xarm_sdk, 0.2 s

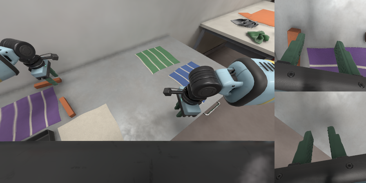R 363 -193 889, -1 0 -100, 100 0 -1, 27. L 571 492 883, 11 5 -99, -94 -32 -12, 54. Base. Head 0 55. Camera 182 0 1310, 57 0 -82, 0 -100 0
right.set_servo_cartesian([362.8, -193.0, 888.7, -179.5, 0.0, 89.9])
right.set_gripper_position(212)
left.set_servo_cartesian([571.1, 491.7, 883.0, -173.1, 0.6, -70.8])
left.set_gripper_position(418)
base.move(0.0, 0.0, 0.0)
head.move(-0.1, 55.0)

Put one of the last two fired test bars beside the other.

right.set_servo_cartesian([362.7, -192.7, 888.4, -179.5, 0.0, 89.9])
left.set_servo_cartesian([578.6, 534.3, 878.5, -171.5, 0.5, -68.8])
base.move(-0.1, -0.1, 0.0)
head.move(0.0, 55.0)
